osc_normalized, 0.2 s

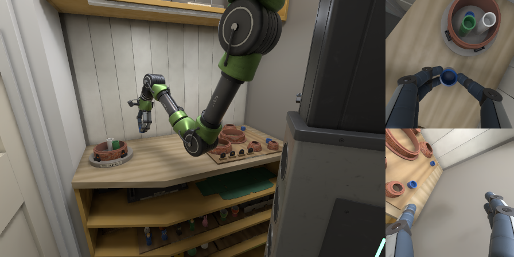R 532 12 1048, 86 38 -35, 42 -12 90, 126, tips 0 -75 146, 12 74 147, -12 74 147. L 256 713 961, -19 10 -98, 50 86 -1, 25, tips 0 21 145, 12 -21 146, -12 -21 147. Base. Camera -436 171 1239, 88 35 -32, 37 -93 0

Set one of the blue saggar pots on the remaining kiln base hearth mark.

[0.000, 0.002, 0.000, 0.000, 0.000, 0.000, -1.00, 0.000, 0.000, 0.000, 0.000, 0.000, 0.000, 0.000, 0.000, 0.000, -0.210, 0.225, 0.018, 0.009, -0.002, 0.148, 0.84, 0.000, 0.000, 0.000, 0.000, 0.000, 0.000, 0.000, 0.000, 0.000, 0.000, 0.000, 0.000]
